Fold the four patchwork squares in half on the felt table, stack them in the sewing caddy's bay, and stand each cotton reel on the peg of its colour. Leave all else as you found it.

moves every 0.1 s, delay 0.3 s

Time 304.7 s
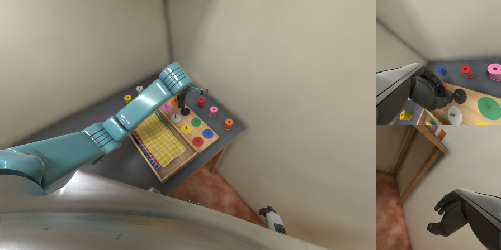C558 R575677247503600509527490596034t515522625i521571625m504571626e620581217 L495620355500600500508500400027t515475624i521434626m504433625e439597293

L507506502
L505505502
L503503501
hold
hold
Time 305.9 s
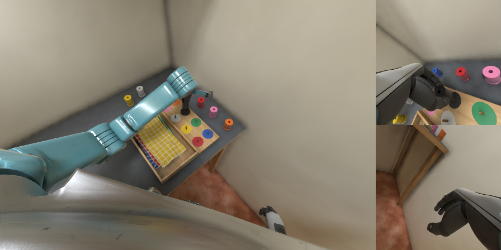C558 R575677247503600509527490596034t515522625i521571625m504571626e620581217 L499624357500600500508500400027t516476624i521434625m504434625e442597293

L499501500
L498502500
L498503500
L500504500
L500504500
L500505500
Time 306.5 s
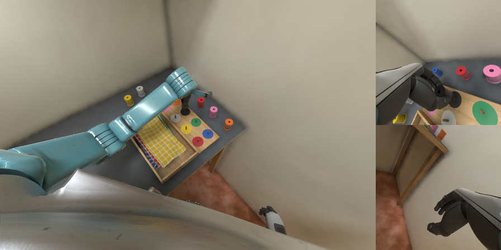C558 R575677247503600509527490596034t515522625i521571625m504571626e620581217 L498625357500600500508500400027t515476624i521434625m504434625e442597292

L500505500
L500506500
L500506500
L500506500
hold
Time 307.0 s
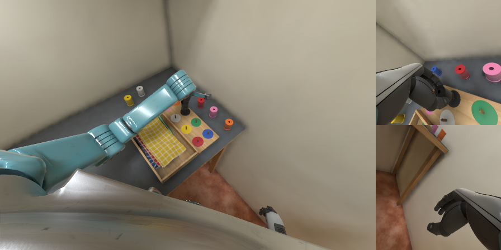C558 R575677247503600509527490596034t515522625i521571625m504571626e620581217 L498627357500600500508500400027t515476624i521434625m504434625e441597292

hold
hold
L500502500
L500505500
L500507500
L500506500
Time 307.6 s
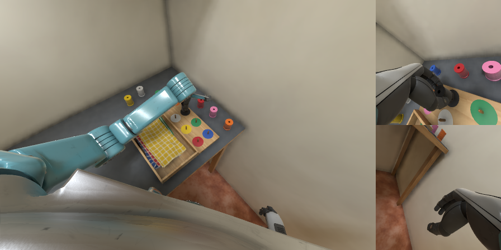C558 R575677247503600509527490596034t515522625i521571625m504571626e620581217 L498629357500600500508500400027t515476624i521434625m504434625e441598291

L500505500
L500505500
L500504500
L500503500
hold
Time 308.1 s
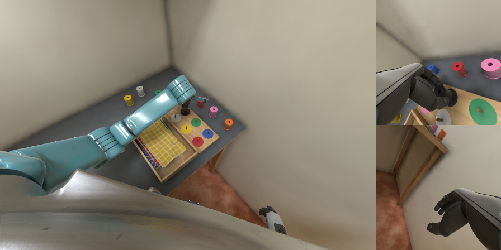C558 R575677247503600509527490596034t515522625i521571625m504571626e620581217 L498632357500600500508500400027t515476624i521434625m504434625e441599290

hold
L500500500
Lt499490498i500507498
hold
Lt500495499i500503499m500502499
Lt501500500i500499500m500501500
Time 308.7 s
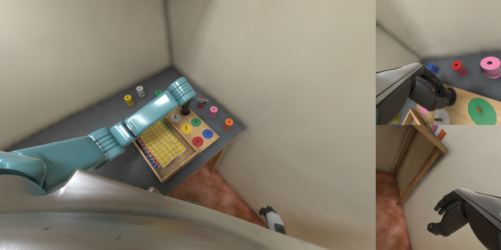C558 R575677247503600509527490596034t515522625i521571625m504571626e620581217 L498633357500600500508500400027t515476624i521434625m504434625e441599290

Lt501501500m500499500
Lt501501500i500498500m500498500
Lt501502500i500498500m500497500
Lt500503500i499497500m500497500
Lt500508500i500490500m500491500
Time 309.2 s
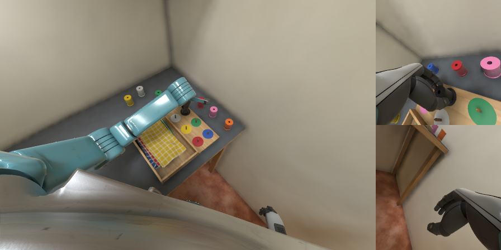C558 R575677247503600509527490596034t515522625i521571625m504571626e620581217 L498633357500600500508500400030t515477624i521433625m504433626e441599290

Lt500506500i500491500
Lt500504500
hold
hold
hold
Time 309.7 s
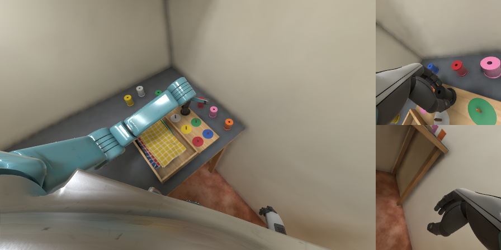C558 R575677247503600509527490596034t515522625i521571625m504571626e620581217 L498633357500600500508500400044t515483624i521424625m504425626e441599290

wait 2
L500497500m500499500
L500494500t500501500i500499500m500498500
L500488500
L500484502
L499481508
L499481515
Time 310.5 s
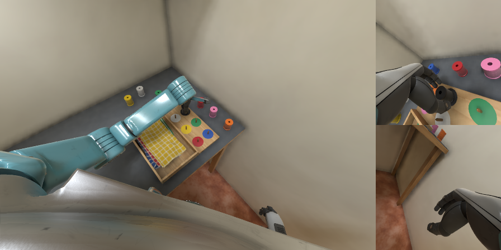C558 R575677247503600509527490596034t515522625i521571625m504571626e620581217 L498632357500600500508500400049t515485624i521422625m504421626e441599290

L499487520500499500500
L499495522500498500500
L498500524500497500500
L498500525500496500500
L498500526500495500500
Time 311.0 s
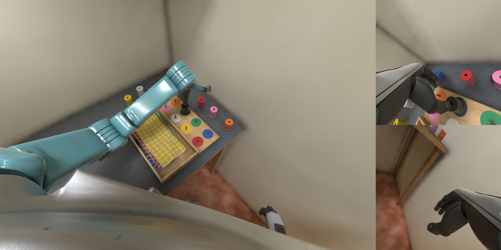C558 R575677247503600509527490596034t515522625i521571625m504571626e620581217 L498623363500600500508500400050t515485624i521421625m504421626e443595295

L498500528501494500500
L497500528501494500500
L498500527501495500500
L498500525
L498502524500499500500
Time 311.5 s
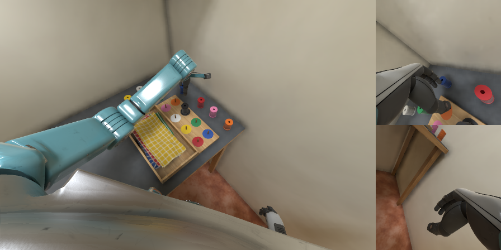C558 R575677247503600509527490596034t515522625i521571625m504571626e620581217 L497624377500600500517500401050t515485624i521421625m504421626e449590301

L498507521
L499510517
L499509511
L499506507
hold
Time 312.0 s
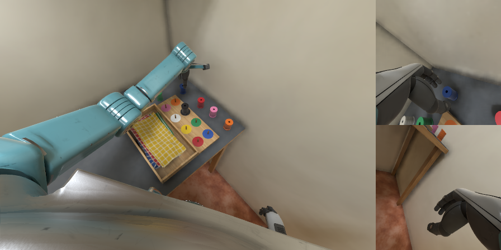C558 R575677247503600509527490596034t515522625i521571625m504571626e620581217 L496626389500600499521499402050t515485624i521421625m504421626e455582307

hold
hold
hold
L499503502
L498507503
L499510503
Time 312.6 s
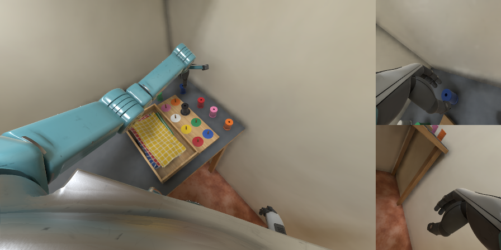C558 R575677247503600509527490596034t515522625i521571625m504571626e620581217 L495628392500600500521500402050t515485624i521421625m504421626e457579308

L499512502
L499513501
L499514500
L500512500
L501510500
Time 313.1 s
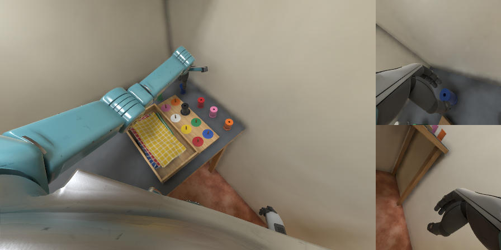C558 R575677247503600509527490596034t515522625i521571625m504571626e620581217 L495631393500600500521500402050t515485624i521421625m504421626e458579308

L501505500
hold
hold
Lt500495500i500505500m500505500
hold
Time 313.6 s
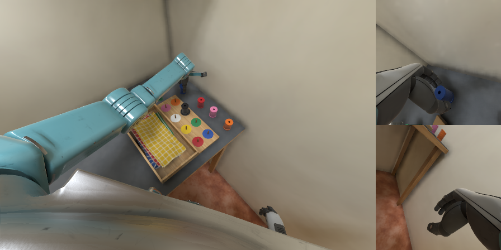C558 R575677247503600509527490596034t515522625i521571625m504571626e620581217 L495637393500600500521500402050t515485624i521421625m504421626e460579308

Lt500495500i500505500m500506500
Lt500496500i500505500m500506500
Lt500496500i500505500m500506500
Lt500496500i500505500m500506500
Lt500496500i500505500m500506500
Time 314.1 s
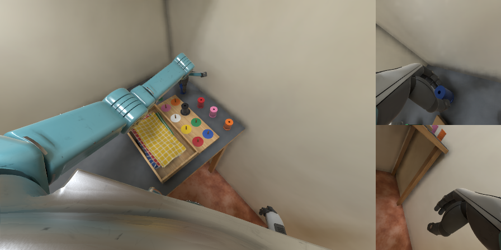C558 R575677247503600509527490596034t515522625i521571625m504571626e620581217 L495637393500600500521500402040t515481624i521426625m504426626e460579308

Lt500496500i500505500m500506500
Lt500501500i500505500m500501500
Lt500498499i500501499m500502499
Lt500493499i500502499m500502499
Lt501488498i500504499m500503499
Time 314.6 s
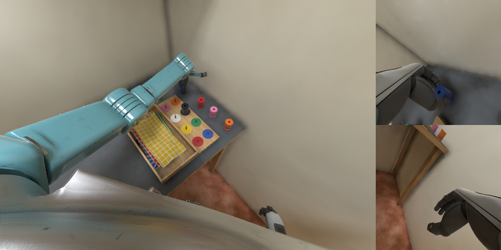C558 R575677247503600509527490596034t515522625i521571625m504571626e620581217 L495637393500600500521500402029t515477625i521433626m504434626e460579308

Lt501487498i500506499m500504499
hold
Li499507498m501506498
hold
hold
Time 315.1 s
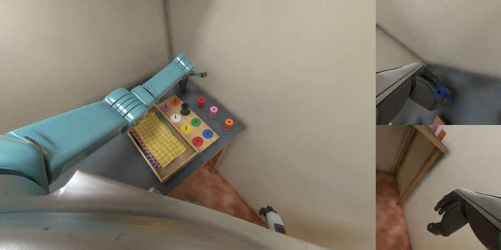C558 R575677247503600509527490596034t515522625i521571625m504571626e620581217 L495637393500600500521500402027t516476624i522434625m504434626e460579308

L500498500
L500496500
L500493500
L500490499
L500485499
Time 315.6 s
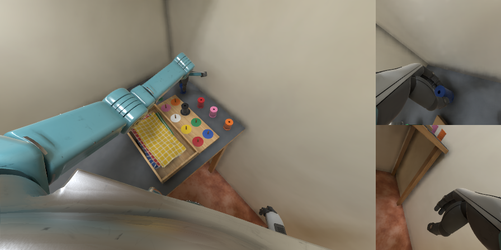C558 R575677247503600509527490596034t515522625i521571625m504571626e620581217 L495636393500600500520500402027t516476625i521434625m504434626e460579308

L500481498e492499502
L502477495e491500502
L504475492
L505478487
L506482484
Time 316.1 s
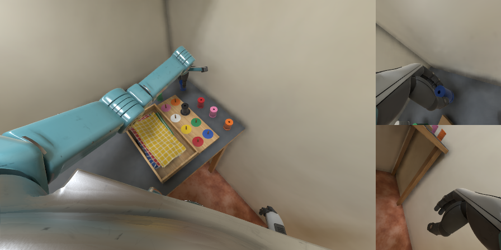C558 R575677247503600509527490596034t515522625i521571625m504571626e620581217 L495629392500600500521500402027t516476625i521434625m504434626e457579308

L508489482
L509495481
L510499479500501500500
L510500477
L510499476500502500500
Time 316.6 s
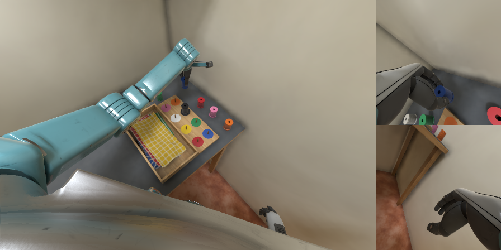C558 R575677247503600509527490596034t515522625i521571625m504571626e620581217 L498620385500600500521500402027t516476625i521434625m504434626e454582307

L511499475
L511500473499502500500
L512499472499503500500
L512499472500503500500
L513500472500503500500
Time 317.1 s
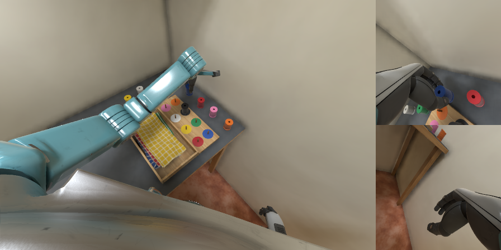C558 R575677247503600509527490596034t515522625i521571625m504571626e620581217 L504619372500600501518501402027t516476625i521434625m504434626e453588302

L513500471e500507492
L512499471499502500500e501506492
L512500471499503501500
L512500471500503501500
L513500471500502500500
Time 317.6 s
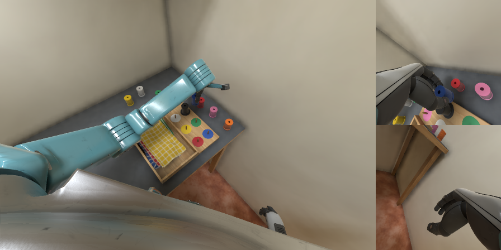C558 R575677247503600509527490596034t515522625i521571625m504571626e620581217 L510619357500600500514500401027t516476625i521434625m504434626e453593296

L512500472500502500500
L512500473
L511500474499501500500
L511500475499501500500
L510501477
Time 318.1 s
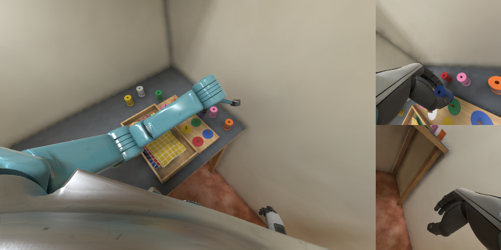C558 R575677247503600509527490596034t515522625i521571625m504571626e620582217 L516619342500600501509501400027t516476625i521434625m504434626e455597291

L509504480
L507508484
L505510488
L504509491
L502507494
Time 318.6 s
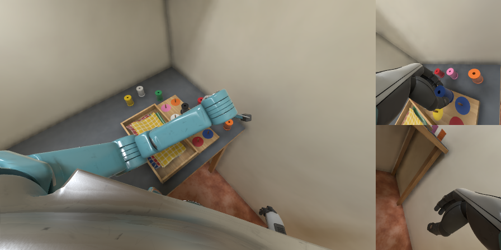C558 R575677247503600509527490596034t515522625i521571625m504571626e620582217 L522620330500600500508500400027t516476625i521434625m504434626e459600286

L502504496
hold
hold
hold
hold
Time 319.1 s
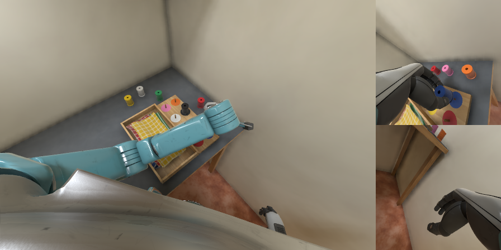C558 R575677247503600509527490596034t515522625i521571625m504571626e620582217 L523624327500600500508500400027t516476625i521434625m504434626e460601282

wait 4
L500501500t499489497m500505498
L500503500
L500504500
L500505500e497500502
L500505500
L500505500
L500505500
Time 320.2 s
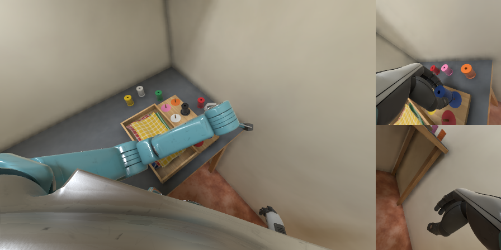C558 R575677247503600509527490596034t515522625i521571625m504571626e620582217 L523625327500600500508500400027t514476624i521434625m504434626e459602282

L500506500
L500507500t501488498i500506499
L500508500
L500508500
L500508500
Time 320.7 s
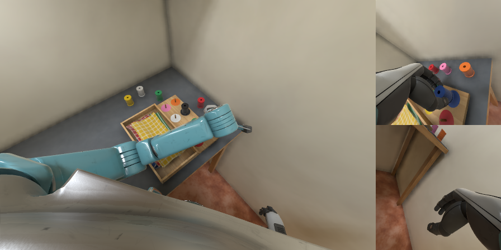C558 R575677247503600509527490596034t515522625i521571625m504571626e620581217 L523627327500600500508500400027t514476624i521434625m504434626e458602282

L500507500
L500506500
L500505500
L500505500
hold
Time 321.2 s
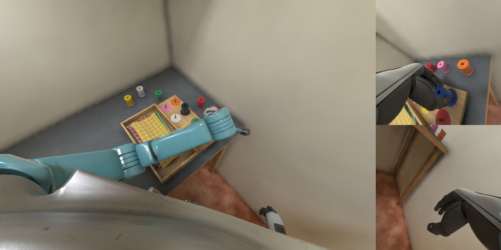C558 R575677247503600509527490596034t515522625i521571625m504571626e620581217 L523631327500600500508500400027t515476624i521434626m504434626e458603281

hold
Lt502489497
hold
hold
Lt500494499i500503499m500503499
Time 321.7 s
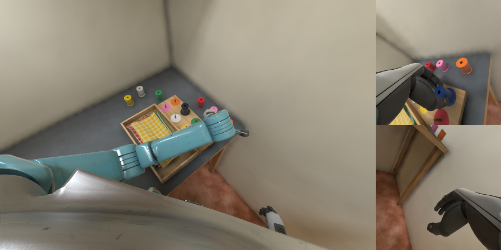C558 R575677247503600509527490596034t515522625i521571625m504571626e620581217 L523633327500600500508500400027t515476624i521434626m504434626e458603280

Lt499500500i500501500m500500501
Lt499501500i500499500m500499500
Lt499501500i500498500m500498500
Lt500502500i500497500m500497499
Lt500503500i500497500m500497500
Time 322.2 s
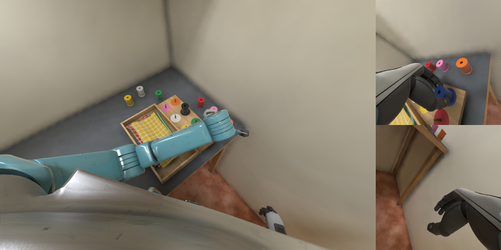C558 R575677247503600509527490596034t515522625i521571625m504571626e620581217 L523633327500600500508500400029t515477624i521434626m504433626e457603280

Lt500508500i500491500m500491500
Lt500506500i500491500m500491500
Lt500504500
hold
hold
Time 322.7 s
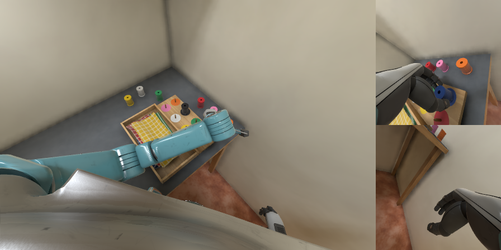C558 R575677247503600509527490596034t515522625i521571625m504571626e620581217 L523633327500600500508500400041t515482624i522427626m504427626e458603280

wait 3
L500497500
L500492500t500501500i500499500m500499500
L500486500
L502482501
L508481504
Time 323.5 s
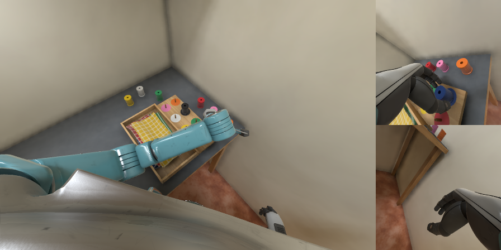C558 R575677247503600509527490596034t515522625i521571625m504571626e620581217 L523632327500600500508500400048t515485624i522422626m504422626e458603281

L515483506e514488515
L519490508500499500500e515484519
L521496510500497500500e516483518
L523499511500496500500e520483515
L523500511500495500500e521482513
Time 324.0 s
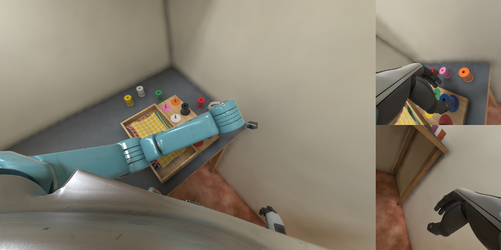C558 R575677247503600509527490596034t515522625i521571625m504571626e620581217 L528624329500600500508500400050t515486624i522421626m504421626e462600284

L523501511500496499500e520481512
L522501510500498499500e518481510
L519506509500499500500e516483509
L517510508e513485507
L512510506e509489504
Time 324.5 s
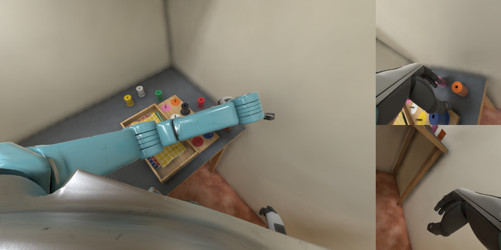C558 R575677247503600509527490596034t515522625i521571625m504571626e620581217 L539624334500600500515500401050t515486624i522421626m504421626e472590292

L508506504e505493503
Le502497502
L501501500
hold
hold
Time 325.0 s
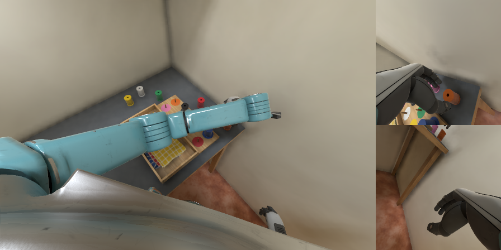C558 R575677247503600509527490596034t515522625i521571625m504571626e620581217 L546628337500600500516500401050t515486624i522421626m504421626e478583295

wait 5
L501504501
L501507501e500498502
L501510500e499497502
L500512501e499498502
L500514501e499499501
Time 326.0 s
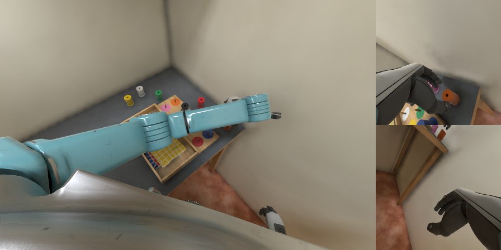C558 R575677247503600509527490596034t515522625i521571625m504571626e620581217 L546629337500600500516500401050t515486624i522421626m504421626e478583295

L500513500e500500501
L500511500e500499501
L500509500e500498501
hold
hold
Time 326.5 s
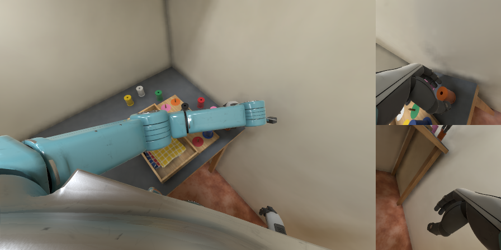C558 R575677246503600509527490596034t515522625i521571625m504571626e620581217 L546635337500600500516500401050t515486624i522421626m504421626e478582296

hold
Lt500495500i500506500m500506500
hold
Lt500495500i500506500m500506500
Lt500496500i500506500m500506500
Lt500496500i500506500m500506500
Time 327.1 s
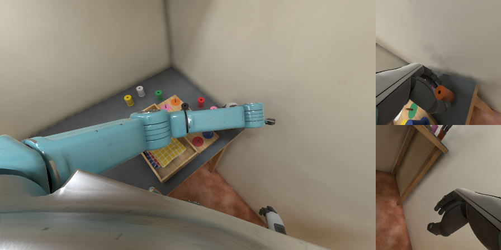C558 R575677247503600509527490596034t515522625i521571625m504571626e620581217 L546637338500600500516500401045t515484624i522424626m504424626e479582296

Lt500496500i500507500m500506500
Lt500496500i500507500m500506500
Lt500495500i500507500m500506500
Lt501500500i499501500m500506500
Lt501495499i499504499m500501499
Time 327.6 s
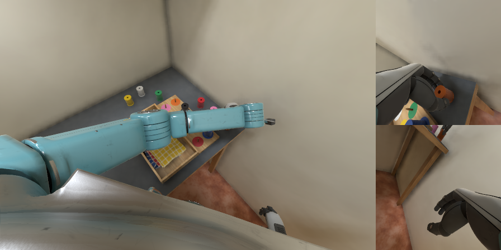C558 R575677247503600509527490596034t515522625i521571625m504571626e620581217 L546637338500600500516500401030t515478624i522433626m504433626e479582296

Lt501490498i499506498m500501498
Lt500488498i500507498
Lt500491498i500506498
hold
Lt501491498
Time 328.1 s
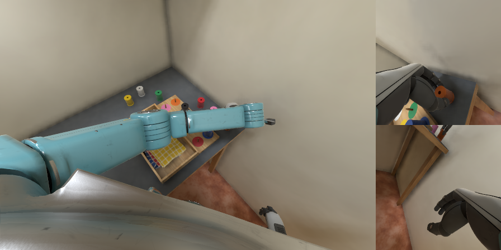C558 R575677247503600509527490596034t515522625i521571625m504571626e620581217 L546637338500600500516500401028t515478625i521436626m504435625e479582296

Lm501503499
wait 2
L500499500i499507498
L500496500t501490498e499496504
L500492500e498493507
L499489501i500507498e497492509
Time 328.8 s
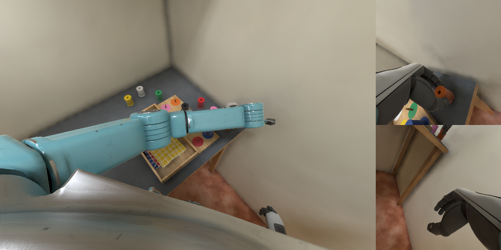C558 R575677247503600509527490596034t515522625i521571625m504571626e620581217 L546637338500600500516500401027t515477624i521435626m504435625e479582296

L499486501e497490510
L498482501t501489498e496487512
L496478503e494484515
L493475504500500500500e491483517
L489477507i499508498e488483518
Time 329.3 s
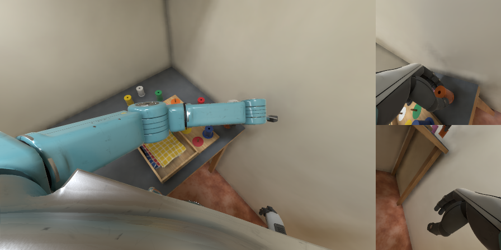C558 R575677247503600509527490596034t515522625i521571625m504571626e620582217 L546632338500600500516500401027t515477624i522436626m504435625e477579300

L485481509e485484517
L483488510e483490514
L482495510e483496510
L481499511
L480498512
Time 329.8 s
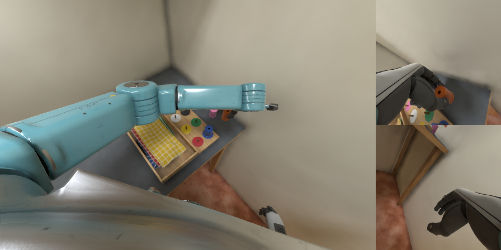C558 R575677247503600509527490596034t515522625i521571625m504571626e620582217 L541621341500600500516500401027t515477624i521436626m504435625e472571308

L478499513500501500500
L477499513
L476499514
L475499515500501500500
L474500515
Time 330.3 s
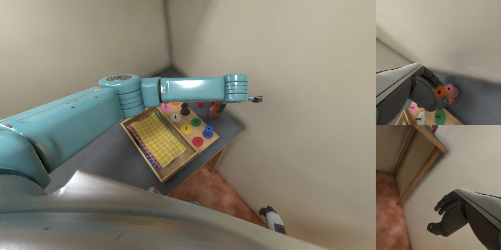C558 R575677247503600509527490596034t515522625i521571625m504571626e620581217 L530620347500600500515500401027t515477624i521436626m504435625e462570313

L474500515500501500500
L474500515
L474499516500501500500
L474499515
L473500515500501500500
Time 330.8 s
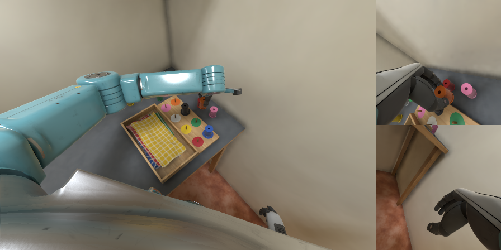C558 R575677247503600509527490596034t515522625i521571625m504571626e620581217 L517619355500600500513500401027t515477624i521436626m504435625e449570315

L473500515
L474500515
L476500515500501500500
L476500514
L477500513e483493500
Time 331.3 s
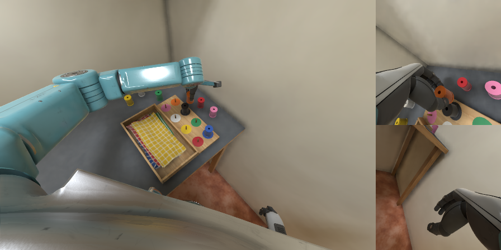C558 R575677247503600509527490596034t515522625i521571625m504571626e620581217 L504619362500600500512500401027t515477624i521436626m504435625e436569315

L479500512
L482503511
L485508508
L489510506
L492509505
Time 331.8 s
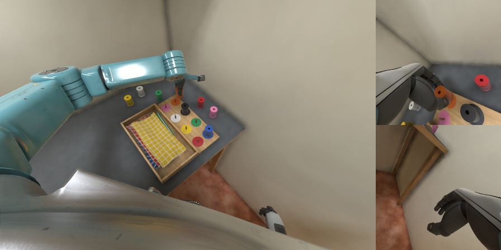C558 R575677247503600509527490596034t515522625i521571625m504571626e620581217 L491619369500600500511500401027t515477624i521436626m504435625e427566315

L495506504
L497504502
L498502501
hold
L500500500
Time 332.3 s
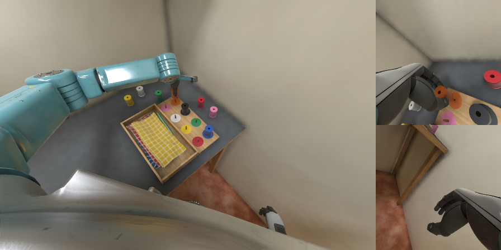C558 R575677247503600509527490596034t515522625i521571625m504571626e620581217 L486623372500600500511500401027t515477624i521436626m504435625e424567313

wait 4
Lt502489498m499503500
hold
hold
hold
L500501499
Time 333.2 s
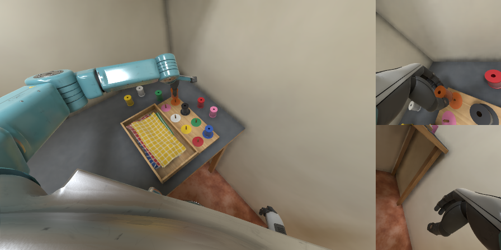C558 R575677247503600509527490596034t515522625i521571625m504571626e620581217 L486624372500600500511500401027t515477624i521436626m504435625e424567313

L500503499
L500504499
L500505500
L500505500
L500505500
